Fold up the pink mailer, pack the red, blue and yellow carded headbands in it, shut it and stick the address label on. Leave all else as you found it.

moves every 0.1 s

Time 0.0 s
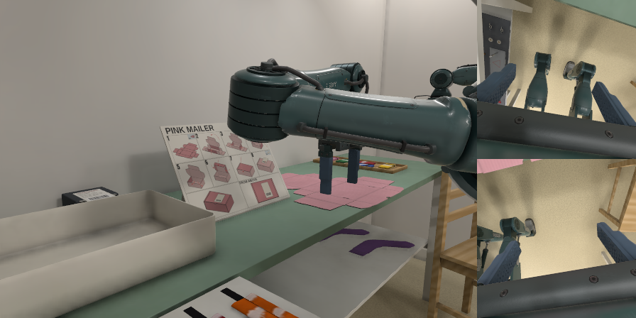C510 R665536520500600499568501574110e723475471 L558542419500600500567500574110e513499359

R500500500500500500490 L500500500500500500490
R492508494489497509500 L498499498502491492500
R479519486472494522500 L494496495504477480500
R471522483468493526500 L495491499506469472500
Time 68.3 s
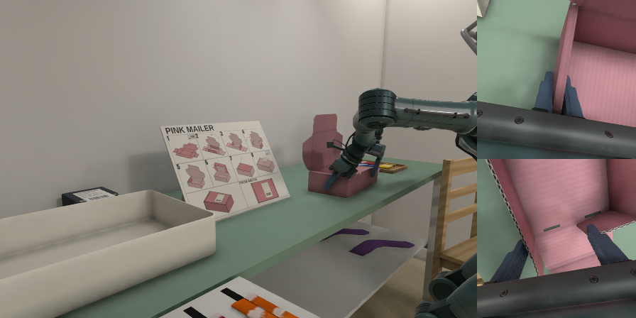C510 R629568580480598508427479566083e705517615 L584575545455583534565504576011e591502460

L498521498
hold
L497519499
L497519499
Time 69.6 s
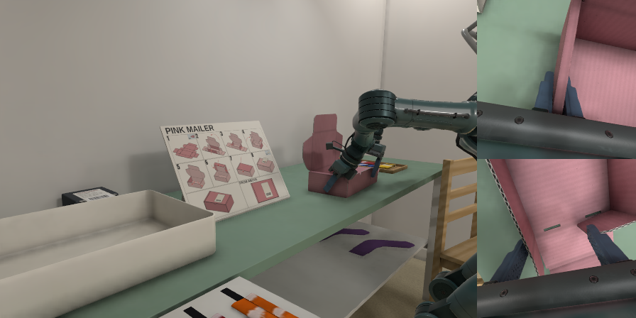C510 R629568580480598508427480566083e705517615 L584577545457584533565504576010e590503460

L495522498497500504490
L494521496495500506500
L493521495494500508500
L491521494492500510500
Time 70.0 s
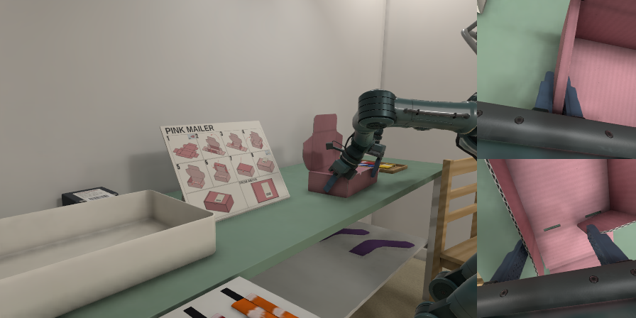C510 R629569580480598508427480566083e705517615 L584577545456584532565505576010e590503460

hold
hold
L491522493492498509500
L490523492491498510500
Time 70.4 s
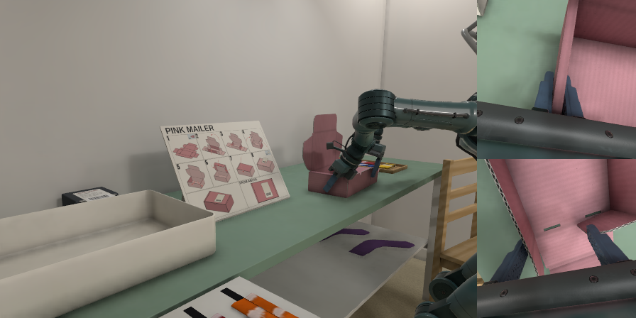C510 R629568580480598508427480566083e705517615 L584577545455584531566508575011e591503461

L490524492491498511500e501505522
L489525491490497511500
hold
hold
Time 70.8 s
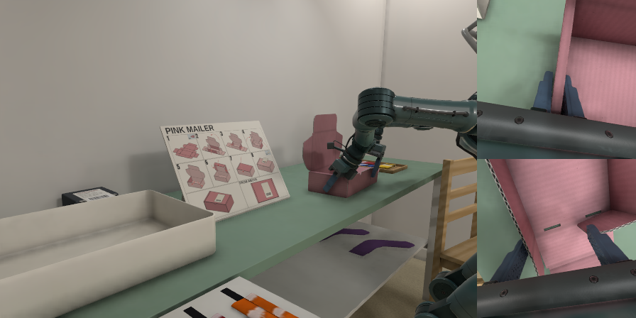C510 R629568580480598508427480566083e705517615 L584577545454584530567511573013e591502462

L491523493494496507509
L492520494497496505500
L494517496499496503509
L495514498502497501509
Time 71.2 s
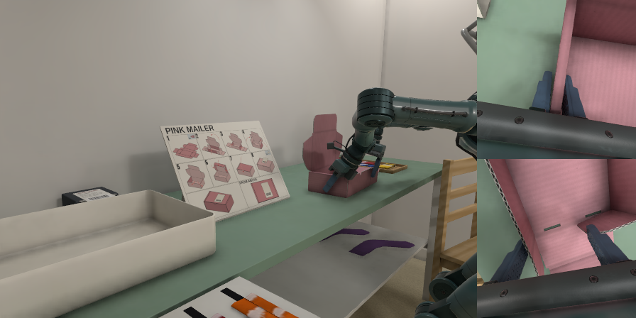C510 R629569580480598508427480566083e705517615 L584577545454584529566511574015e591502463

L495513498
L495513498
hold
hold
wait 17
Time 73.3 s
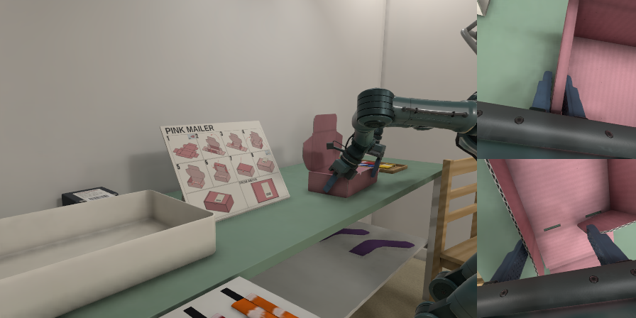C510 R629569580480598508427480566083e705517615 L584577545454584529565510575015e591502462

hold
hold
hold
hold
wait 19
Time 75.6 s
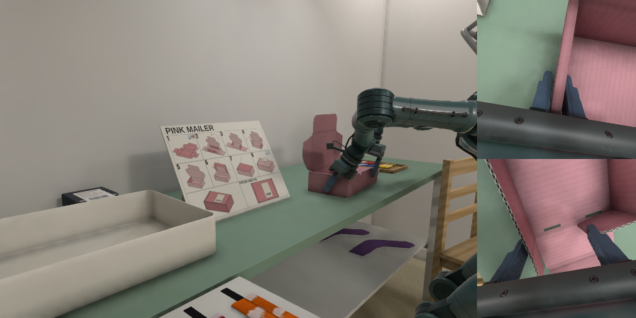C510 R629569580480598508427480566083e705517615 L584577545454584529565510575014e591502462

hold
hold
hold
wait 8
R501493500 L496511497502498501490
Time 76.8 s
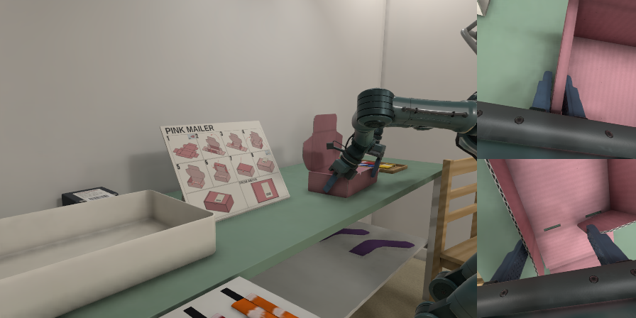C510 R629568580480598508427480566083e705517615 L584577545454584529565510575014e591502462

R503483500 L497509497503498500500
R502483500 L497509496502498501493
L497509496500499503494
L496509496499500504495
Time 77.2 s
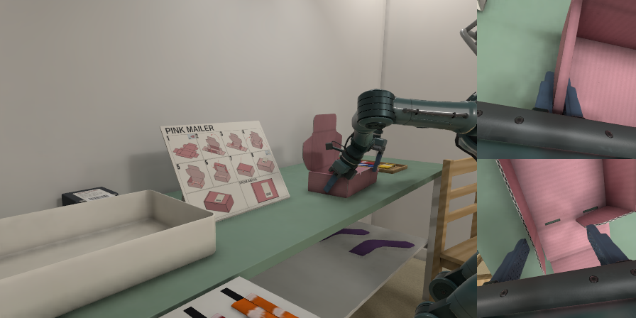C510 R630563580481598507427481566083e705514615 L584577545457585532564504577010e590502460

R499501500 L496509496498500504495
L496509496
hold
L499501500500500500500
hold
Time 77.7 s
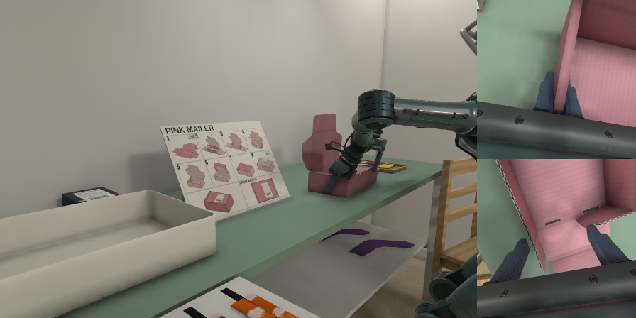C510 R630563580481598507427481566083e705514615 L584577545458585532564502577009e590503459

hold
hold
hold
R502496500 L499504499497500503500
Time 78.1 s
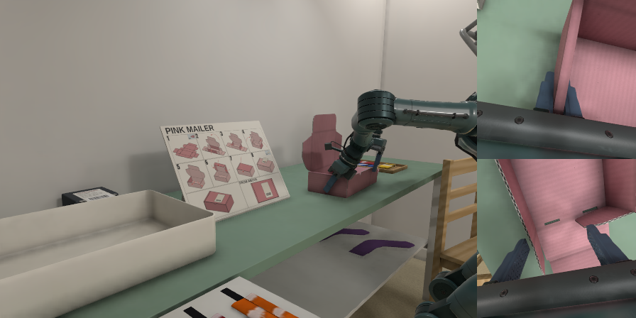C510 R630563580481598507427481566083e705514615 L584577545458585532564502577009e590503459

R504491500 L499507498496500504500
R504489500 L498507498495500504500
R504490499
R509492498499501500500
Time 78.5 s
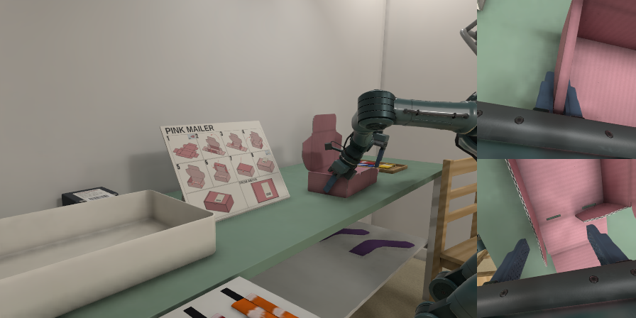C510 R632558580481598507427481566083e706512616 L584577545458585532564503576009e590503459

R515493496498504500460
R518495495493514501460
R518497495489524503460
R518499494486529503460
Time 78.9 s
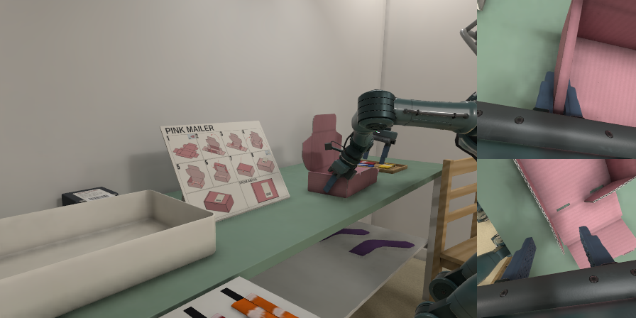C510 R640556578479598501446488584059e713513619 L584577545458585532564503576009e590503460

R519499494485530503460
R519500494486530503460
R518503493486530502460e526507507
R516507493485529502464e527508506
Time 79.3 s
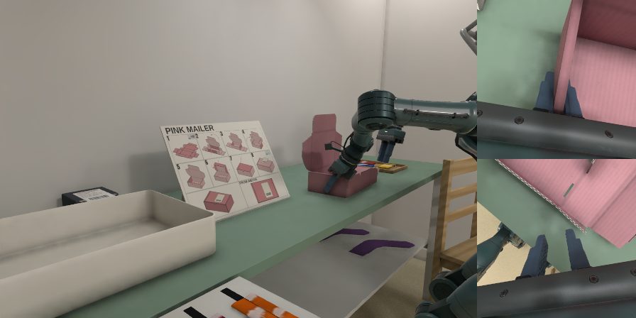C510 R648556575473596491488506599023e723517622 L584577545458585532564503576009e590503460

R513511495486529503500
R508516497486530503500
R502519498486530503500
R498521499486529503500
